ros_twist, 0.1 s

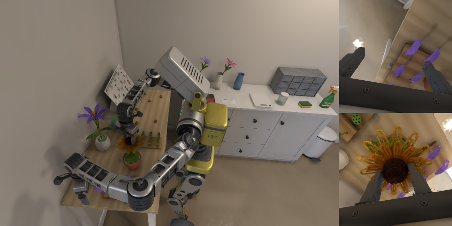R 359 157 250, 0 0 -100, -95 32 0, 48. L 440 440 202, 0 0 -100, 39 -92 0, 110. Base. Camera 25 753 1031, 15 -73 -66, -97 -23 4

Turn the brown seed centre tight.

right_twist: {linear: {x: 0.000, y: 0.000, z: 0.000}, angular: {x: -0.04, y: -0.01, z: -1.96}}
right_gripper: {position: 0.047}
left_twist: {linear: {x: 0.000, y: 0.000, z: 0.000}, angular: {x: 0.00, y: 0.00, z: 0.00}}
left_gripper: {position: 0.110}
cmd_vel: {linear: {x: 0.000, y: 0.000}, angular: {z: 0.00}}
